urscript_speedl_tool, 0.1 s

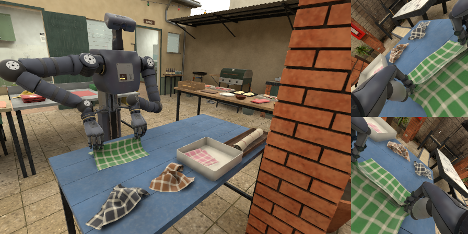R -371 453 815, 2 100 -1, 69 -2 -72, 0, tips 16 39 124, 22 52 126, 4 52 126, -13 47 122, -28 49 109. L -207 451 942, -1 100 0, -52 0 85, 0, tips 14 -42 124, 22 -50 126, 7 -50 125, -13 -47 121, -28 -49 109. Base. Camera 529, 1 32 95, 100 -4 0

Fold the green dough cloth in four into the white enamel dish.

speedl(in_tool([0.002, 0.012, -0.010, 0.00, 0.00, 0.00]), a=5) # right
rq_move(255) # right
set_thumb([0.000, 0.000, 0.000]) # right
set_index([0.000, 0.000, 0.000]) # right
set_middle([0.000, 0.000, 0.000]) # right
set_ring([0.000, 0.000, 0.000]) # right
set_little([0.000, 0.000, 0.000]) # right
speedl(in_tool([-0.004, -0.002, -0.010, 0.00, 0.00, 0.00]), a=5) # left
rq_move(255) # left
set_thumb([0.000, 0.000, 0.000]) # left
set_index([0.000, 0.000, 0.000]) # left
set_middle([0.000, 0.000, 0.000]) # left
set_ring([0.000, 0.000, 0.000]) # left
set_little([0.000, 0.000, 0.000]) # left
set_base([0.000, 0.000, 0.00])
